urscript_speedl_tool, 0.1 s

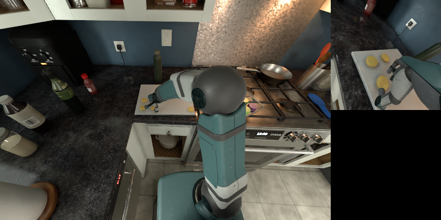R -78 601 526, 0 100 -1, -43 1 90, 32, tips 16 15 108, 16 79 108, 6 43 74. Base. Head 0 50. Camera 1539, 0 77 64, 100 0 0

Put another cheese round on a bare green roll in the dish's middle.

speedl(in_tool([0.000, 0.001, 0.061, 0.00, 0.00, 0.00]), a=5)
rq_move(169)
set_thumb([0.000, 0.000, 0.000])
set_index([0.000, 0.000, 0.000])
set_middle([0.000, 0.000, 0.000])
set_base([0.000, 0.000, 0.00])
set_head([0.00, 0.00])
